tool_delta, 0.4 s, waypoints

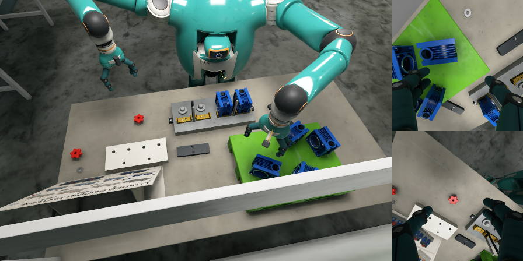R -309 599 587, 0 100 0, 67 0 74, 95, tips 0 -57 145, 12 56 147, -12 56 147. L 223 620 310, 0 100 1, -84 0 54, 104, tips 0 61 145, 12 -60 147, -12 -60 147. Base. Camera 822, -1 87 50, 100 1 0

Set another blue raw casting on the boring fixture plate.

R500500500500500499501t500499500i500501500m500501500 L536449524500501480501t500500500i500500500m500500500
